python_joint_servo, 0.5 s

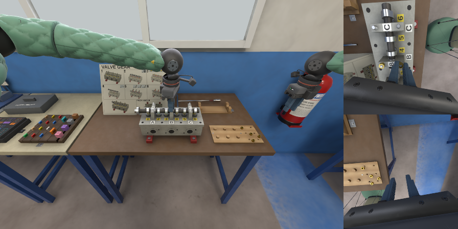R joints -23 115 13 110 108 -71 17, 652 -563 152, 0 0 -100, 14 -99 0, 28. L joints 112 30 -107 116 -76 77 -24, 640 -1 165, 0 0 -100, -96 28 0, 12. Torso joints 563. Base. Head 0 39. Camera 147 -4 533, 77 0 -64, 0 -100 0
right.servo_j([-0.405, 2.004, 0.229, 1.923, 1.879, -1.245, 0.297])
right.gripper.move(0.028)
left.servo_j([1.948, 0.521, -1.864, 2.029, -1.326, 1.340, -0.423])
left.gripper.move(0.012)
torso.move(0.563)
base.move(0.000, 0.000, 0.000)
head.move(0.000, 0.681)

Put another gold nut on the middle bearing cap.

right.servo_j([-0.405, 2.004, 0.229, 1.923, 1.880, -1.246, 0.297])
left.servo_j([1.875, 0.537, -1.783, 2.028, -1.368, 1.407, -1.487])
left.gripper.move(0.000)
torso.move(0.562)
